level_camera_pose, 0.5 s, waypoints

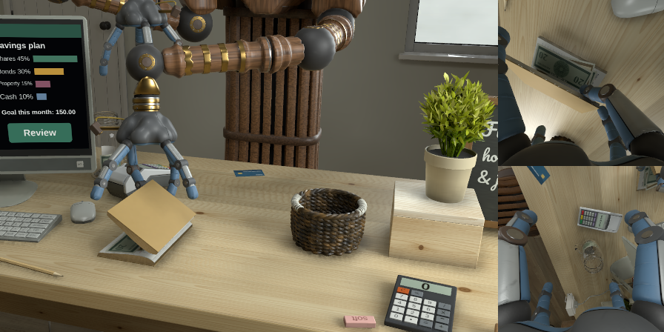R -274 213 1440, 4 100 -3, -95 2 -31, 195, tips 0 -110 179, 109 0 179, 0 109 179, -109 0 179. L -215 439 1104, 3 97 -22, -80 15 59, 122, tips 0 10 179, 140 0 161, 0 -132 166, -66 0 182. Camera 526, 1 32 95, 100 -2 0
R431553610504600497405502469195t500500500i500500500m500500500r500500500 L446610526503597478420515559122t500500500i500500500m500500500r500500500

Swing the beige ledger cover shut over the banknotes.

L440620528500598478420513558126t500496497m500492494r506500497
